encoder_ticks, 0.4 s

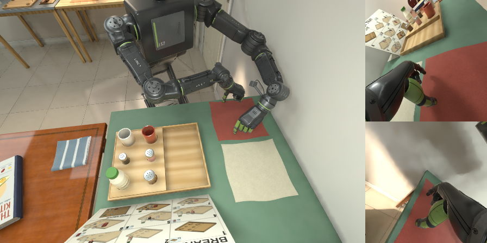R joints 66 -1 -84 83 55 -58 17, 419 193 792, -1 -1 -100, 39 92 -2, 50, tips 15 2 125, 15 91 126, 6 44 74, -10 40 66, -21 39 59. L joints 72 24 -76 52 108 -69 -69, 586 115 795, 0 1 -100, -4 100 1, 50, tips 15 -2 125, 15 -91 126, 6 -43 75, -10 -40 66, -21 -39 59. Torso joints 353. Base. Camera 829 -329 1465, -51 26 -82, 50 87 -3
2800,2040,1091,2989,2678,1391,2245,50,15,2,125,15,91,126,6,44,74,-10,40,66,-21,39,59,2872,2321,1178,2636,3272,1265,1261,50,15,-2,125,15,-91,126,6,-43,75,-10,-40,66,-21,-39,59,353,0,0,2048

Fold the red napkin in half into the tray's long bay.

2801,2042,1092,2992,2680,1390,2244,51,15,2,125,15,92,126,6,44,75,-10,40,66,-21,39,59,2873,2317,1178,2632,3271,1264,1261,51,15,-1,125,15,-92,126,6,-44,75,-10,-40,66,-21,-39,59,353,0,0,2048
